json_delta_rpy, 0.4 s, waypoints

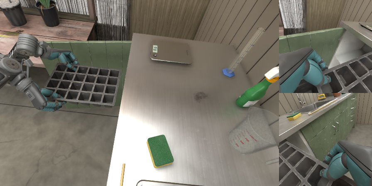R 524 94 856, 61 36 -71, 35 -92 -17, 4, tips 15 35 125, 21 56 126, 4 51 124, -12 49 122. L 524 303 857, 62 -29 -73, -23 -95 19, 3, tips 15 -37 125, 21 -56 126, 4 -53 125, -13 -50 122. Base. Camera 838 -274 1479, 3 59 -80, 99 7 9

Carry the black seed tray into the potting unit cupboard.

{"right": {"position": {"x": 0.1, "y": -0.4, "z": -95.5}, "rotation": {"roll": -0.1, "pitch": -0.1, "yaw": 0.2}, "grip": 0.00, "thumb": {"thumb_x": -2.6, "thumb_y": 12.4, "thumb_z": -4.0}, "index": {"index_x": -1.0, "index_y": -13.1, "index_z": -5.3}, "middle": {"middle_x": 0.1, "middle_y": -0.2, "middle_z": -0.1}, "ring": {"ring_x": 0.0, "ring_y": -0.1, "ring_z": 0.0}}, "left": {"position": {"x": -0.5, "y": -0.5, "z": -95.7}, "rotation": {"roll": 0.0, "pitch": -0.1, "yaw": 0.0}, "grip": 0.00, "thumb": {"thumb_x": -0.5, "thumb_y": -13.3, "thumb_z": -4.3}, "index": {"index_x": -0.5, "index_y": 8.7, "index_z": -3.1}, "middle": {"middle_x": 0.3, "middle_y": 3.8, "middle_z": -1.8}, "ring": {"ring_x": 0.3, "ring_y": 1.6, "ring_z": -0.7}}, "base": {"forward": 0.2, "left": 0.0, "turn_left": 0.0}}
